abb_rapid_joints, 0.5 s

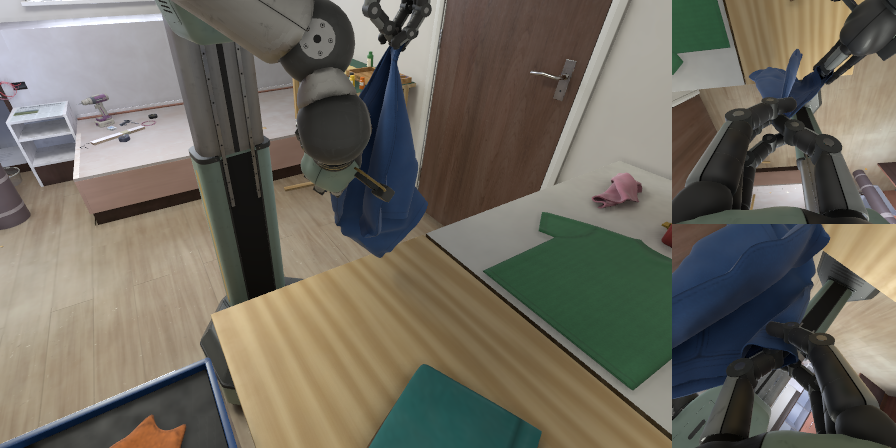R joints 98 18 -127 75 -47 66 -133, 477 -43 307, -62 46 -63, 10 -76 -65, 0, tips 0 2 142, 23 -10 141, 0 14 150, -23 -9 141. L joints 143 14 -127 109 -53 40 -106, 479 64 499, 1 0 -100, -31 -95 0, 0, tips 0 -3 140, 23 4 141, 0 -17 149, -23 4 142. Torso joints 922. Base. Camera 910 -364 594, -65 48 -59, 60 80 0
T_ROB_R: MoveAbsJ [98.1,18.0,-127.4,75.0,-46.6,65.9,-133.0], vmax, fine, tool0;
T_ROB_R: g_MoveTo 0.0;
T_ROB_R: Set_thumb [0.0,1.7,141.9];
T_ROB_R: Set_index [23.0,-9.7,141.4];
T_ROB_R: Set_middle [0.0,14.2,150.3];
T_ROB_R: Set_ring [-23.0,-8.5,141.1];
T_ROB_L: MoveAbsJ [142.6,14.3,-126.6,109.5,-53.0,40.4,-105.8], vmax, fine, tool0;
T_ROB_L: g_MoveTo 0.0;
T_ROB_L: Set_thumb [0.0,-3.2,140.1];
T_ROB_L: Set_index [23.0,3.8,141.4];
T_ROB_L: Set_middle [0.0,-17.4,149.4];
T_ROB_L: Set_ring [-23.0,3.6,141.8];
Set_torso [922.2];
Set_base [0.0,0.0,0.0];

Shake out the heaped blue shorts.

T_ROB_R: MoveAbsJ [101.7,22.8,-122.8,83.2,-52.1,55.2,-129.1], vmax, fine, tool0;
T_ROB_R: Set_thumb [0.0,16.0,132.7];
T_ROB_R: Set_index [23.0,-10.0,141.4];
T_ROB_R: Set_middle [0.0,-9.2,140.5];
T_ROB_R: Set_ring [-23.0,-9.2,140.5];
T_ROB_L: MoveAbsJ [140.6,15.9,-125.0,109.6,-56.3,38.9,-89.9], vmax, fine, tool0;
T_ROB_L: Set_thumb [0.0,-13.7,133.7];
T_ROB_L: Set_index [23.0,3.1,141.3];
T_ROB_L: Set_middle [0.0,5.6,140.4];
T_ROB_L: Set_ring [-23.0,3.7,141.8];
Set_base [0.0,-0.2,0.0];
